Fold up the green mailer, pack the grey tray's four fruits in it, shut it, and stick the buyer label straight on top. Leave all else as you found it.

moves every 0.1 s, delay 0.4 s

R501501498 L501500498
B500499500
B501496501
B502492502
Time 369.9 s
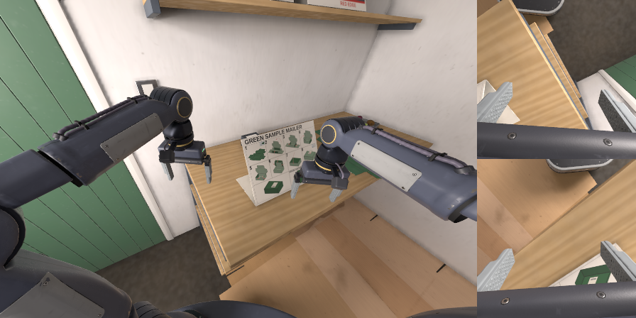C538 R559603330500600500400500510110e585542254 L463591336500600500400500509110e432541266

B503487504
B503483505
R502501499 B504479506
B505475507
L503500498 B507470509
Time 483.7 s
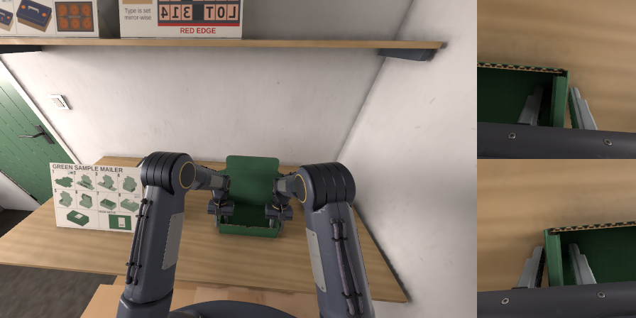C538 R542676343497596472400500508031e545565307 L480676348498596473400501509030e463564316

R515454513506503498500 L497456514505501498500
R529463511507507498512 L494464515505504496504
R545478509507511497500 L492477515504508492500
R554490507508513497519 L491488512504511489507
R559497506507514496500 L489496511504513487500
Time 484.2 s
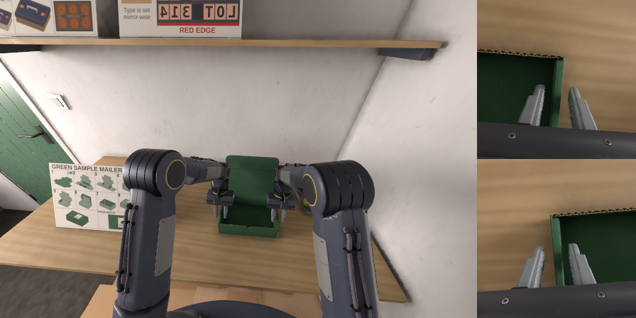C538 R545657348499598479400501510031e546556298 L480658353499598478400501509030e459556308

R561498505507515496508 L488498511504513486504
R560498506508515496500 L487498512504513486500
R560498505508515496508 L488497511505513486503
R559497506508515496500 L489495510505513487500
R557497508508516496505 L490494509504513487503
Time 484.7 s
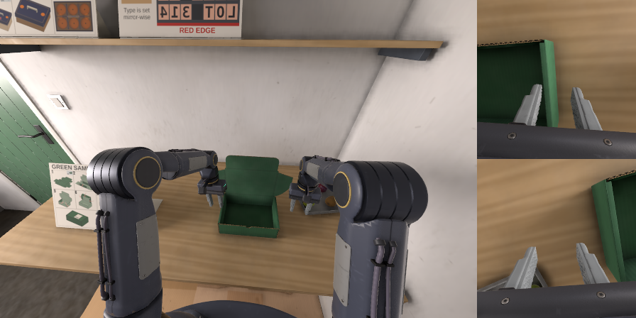C538 R571650351501600492405504532057e556551292 L474650359515598484406519528039e447554305

R545499514508517496500e503503504 L493493508504513487500
R529500520507518496500 L494491507505513486500
R510502525506518496500 L495490505505514487500
R497503526504519497500 L496489504506514488500
R485505530503519497500 L499488503507514489500
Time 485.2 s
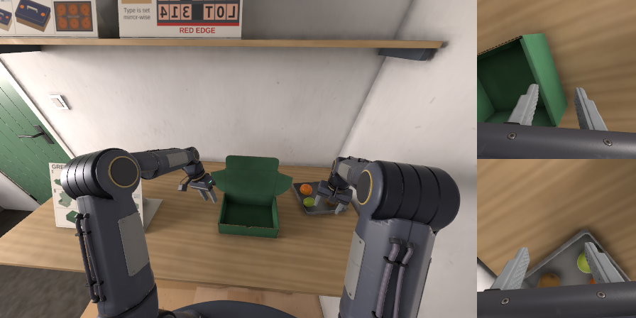C538 R598647355507600505418503558070e564552292 L468647364534593486422536551045e435556305

R478506533503520497500 L500487503507514489500
R476508533504519498500 L501486502507514489500
R479511531504518498500 L502485501507514489500
R488519522502511499500 L502484501507514489500
R498524511 L503484500506514489500
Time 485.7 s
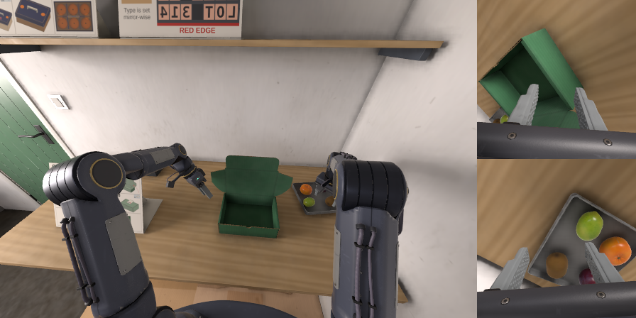C538 R596648368516598508443502582070e555559302 L466640365550585486446544572045e428558304

R503519503500501500500 L504483500506514488500
L504483500507514488500
R501503501 L502485502507514489500
L503485503507514489500
L503486504507514489500
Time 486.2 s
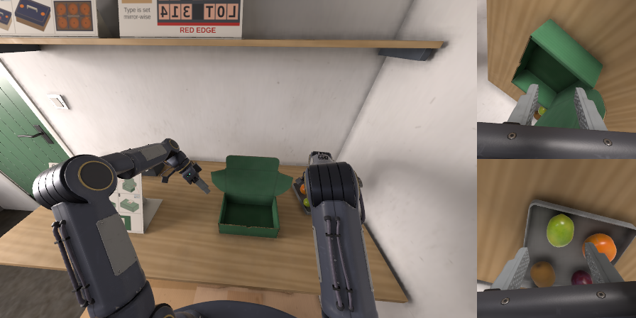C538 R591656377519598509457500590070e550567309 L467631365562576481475542587045e423560304

L504486506507513489500
L505481514510508490500
L506477523514503491500
L508476532516499491500
L509478537516498492500
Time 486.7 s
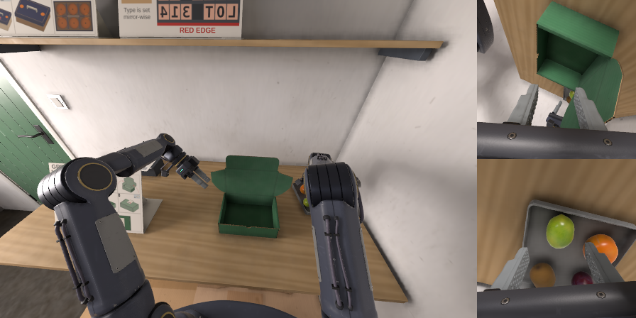C538 R591656377519598509457500590070e550567309 L468623366571565474505532595045e420564307

L508483533513498493500
L506488525510498495500
L504495514505498497500
L502499506502499499500
hold
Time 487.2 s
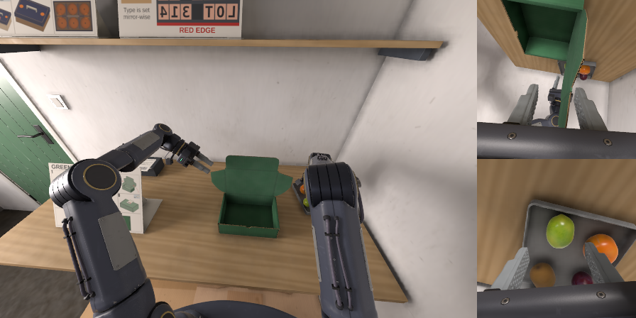C538 R590656377519598509457500590070e550567309 L471611381580559489509505599045e420568310

hold
hold
hold
R500502502
R499502503 L499502500
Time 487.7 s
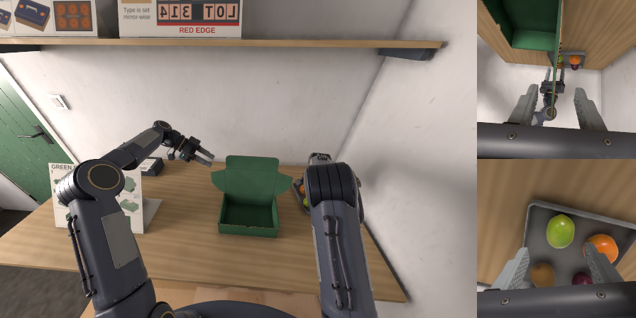C538 R590656377519598509457500590070e550567309 L471609384582557493508500600045e420568311

R498502504 L497502500
R497502504 L497502500
L499502501
R500502502
L501502501
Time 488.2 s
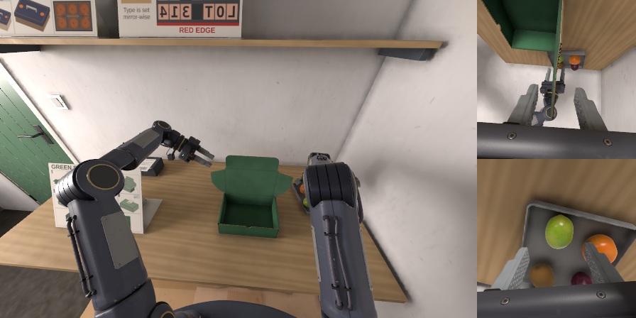C538 R590656378519598509457500590070e549567310 L471609384582557493508500600045e419568311

hold
R501503501
R502509501 L507505500
R504517502500499500500 L514510500
R505527503 L524516499500501500500
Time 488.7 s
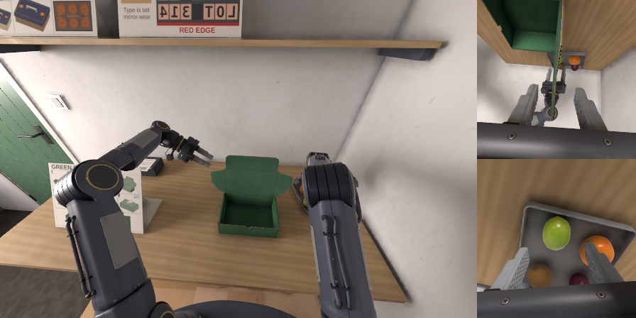C538 R589656378519598509457500590070e549567310 L470609384582557493508500600045e419568311

R506533504501499501500 L530520499500501500497
R506535503 L533521498500501500500
R507530503 L531520498500501500497
R505524503 L528519498e509499504
R504517503 L524517499500500500497
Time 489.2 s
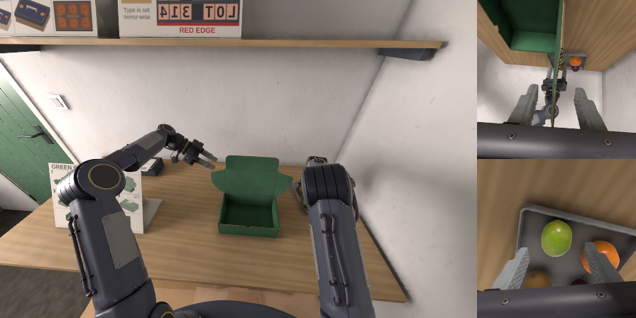C538 R590665379519598509456500590070e551572313 L478615384582557493509500600045e421569312

R502511501 L518514499
L514511500500500500497
L508507501
L504503501500500501497
hold
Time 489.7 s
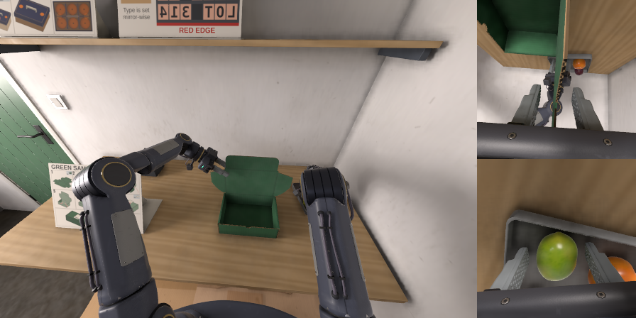C538 R592676380518598510456499590070e552577317 L491623382582557492510500600039e425569315

R501502501499500500497 L501501500500500500497
hold
L502502501500500500497
hold
R501502501500500500497 L502502501500500500497
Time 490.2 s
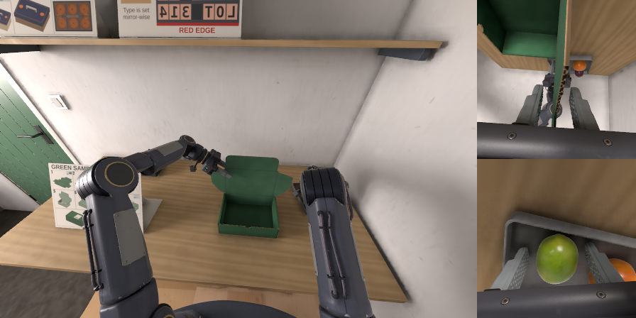C538 R592676380518598510456499590070e552577317 L492625382581558492510500600030e426570315

R501502501500500500497
L501501501500500500497
R501502501500500500497
L501501501500500500497
R501502501500500500497
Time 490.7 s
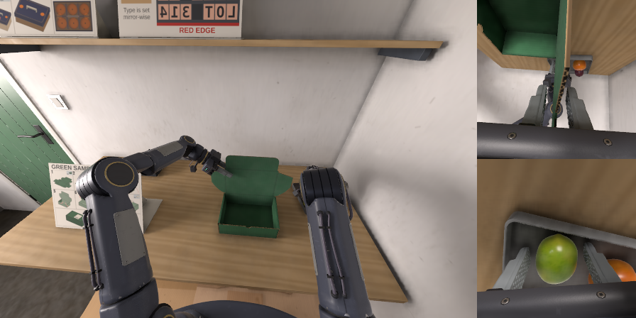C538 R592676380518598509456500590064e552577317 L493625382582557492510500600024e426570315

L501502501500500500497
R501502501500500500497
L501502501500500501497
R501502501500500500497
L501501501500500500497
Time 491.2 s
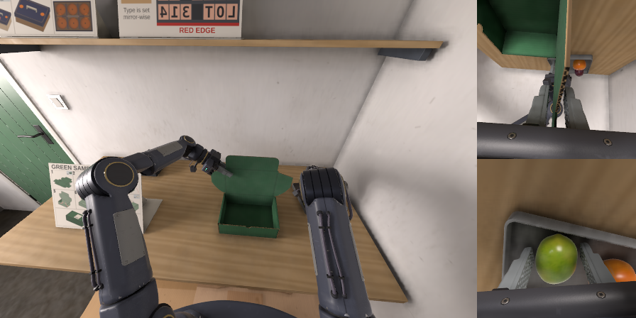C538 R592676380519598509456500590058e552577317 L493625382582557492510500600015e426570315

R501502500500500500497
L501502501499500500497
R501502501500500500497
L502502501500500500500
R501502501500500501497
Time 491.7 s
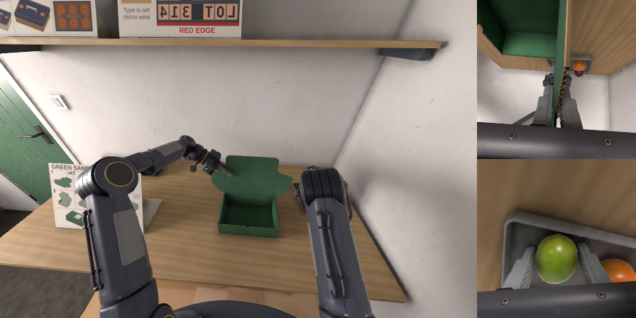C538 R592676380519598509456500590049e552577317 L493625382581557492510500600008e426570315

L502502501500500500497
R501502501500500500497
R501502501500499500497
R501502501500499500497 L501502501500500500506
R501502501500500500497
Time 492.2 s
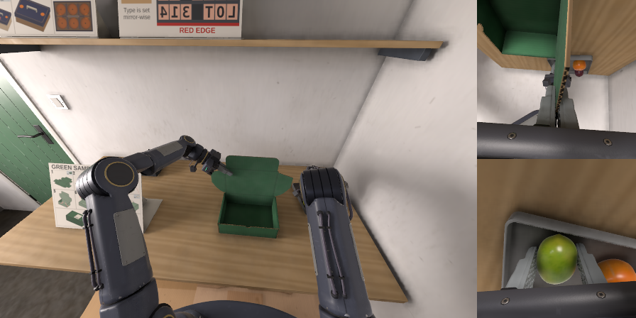C538 R592676380518598510456499590046e553577317 L493625382581557492509500600003e426570315

R501502501500500500497
R501502501500500500497
R501502501499500500497
R501502501499500500497
R501502501500500500497
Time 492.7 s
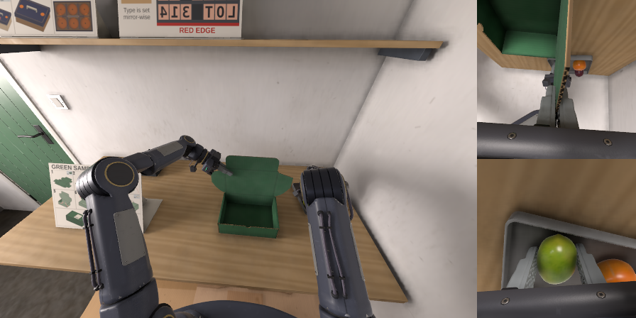C538 R592676380519598510456499590045e552577317 L493625382581557492509500600003e426570315

R501502501500500500497
R501502501500500500497
R501502501500500500497
R501502501500500500497
R501501501500500501497
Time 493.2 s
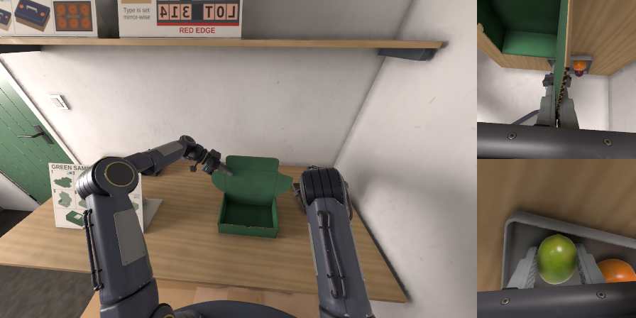C538 R592676380519598509456500590045e552577317 L493625382581557492509500600003e426570315

R500492500500500501497
R499479499
R496464499
R495454498e488474480
R494453492500498500497
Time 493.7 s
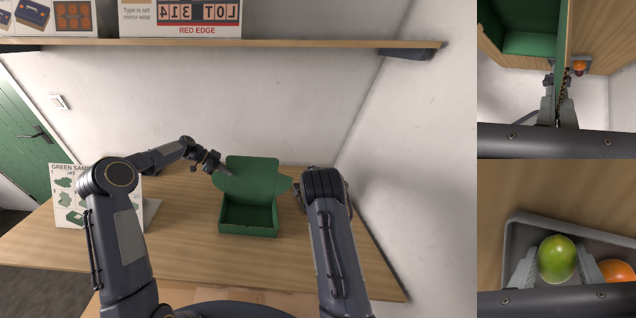C538 R592675380518598510456499590045e553576317 L492625382581557492509500600003e426570315

R494459486499495500500
R496473482499490500500
R497485483500485500500
R497494482500482500500
R497497481500481500500
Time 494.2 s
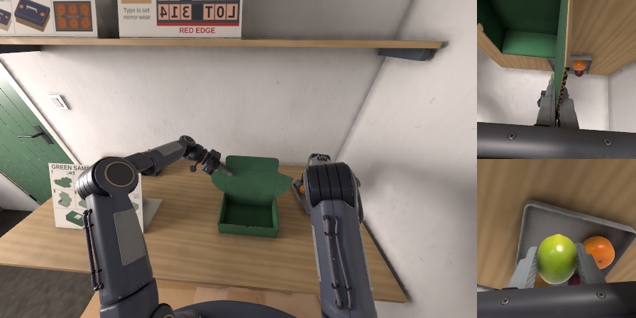C538 R589653376518598510453499588045e550564307 L493625382582557492509500600003e426570315

R495498480499480500500
R494499481499481500500
R492500483500481500500
R489501485500481500500
R478501487500483500500
